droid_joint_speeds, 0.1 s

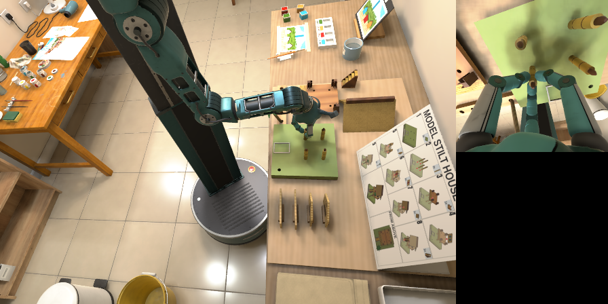R joints -62 5 92 24 -65 137, 226 356 95, 3 -1 -100, 17 -98 1, 10, tips 0 -12 152, 13 7 152, -11 6 152. Torso joints 835. Base. Camera 715 -32 975, -55 8 -83, 45 87 -20

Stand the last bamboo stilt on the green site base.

[0.00, -0.01, 0.28, -0.05, -0.24, 0.12, 0.92, 0.000, -0.010, -0.002, 0.000, 0.000, 0.000, 0.000, 0.000, 0.000, 0.000, 0.000, 0.000, 0.00]
